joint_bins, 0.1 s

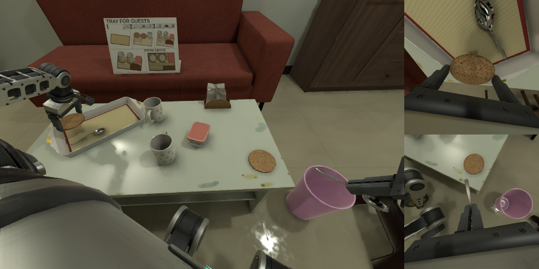R joints 49 64 -47 123 87 -78 -19, 391 -191 175, 15 42 -89, 94 -34 0, 4. L joints -25 83 10 67 66 -73 -88, 269 731 74, -13 37 -92, -94 -34 0, 98. Torso joints 34. Base. Head 28 48. Camera 109 37 502, 59 32 -74, 47 -88 0

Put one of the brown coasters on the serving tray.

128 128 128 128 128 128 128 0 151 130 98 125 132 132 135 218 128 128 128 128 128 128
